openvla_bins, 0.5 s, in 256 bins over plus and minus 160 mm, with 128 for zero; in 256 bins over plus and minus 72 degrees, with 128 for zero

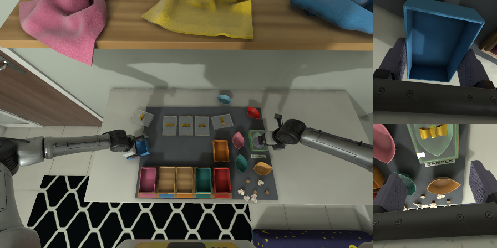R 395 92 706, 0 36 93, 100 0 0, 94. L -267 132 766, 10 36 93, 30 88 -37, 75. Base. Head 0 69. Camera 823, 0 -36 -93

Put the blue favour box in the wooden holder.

128 128 128 128 128 128 255 184 159 68 125 105 80 195 128 128 128 128 128
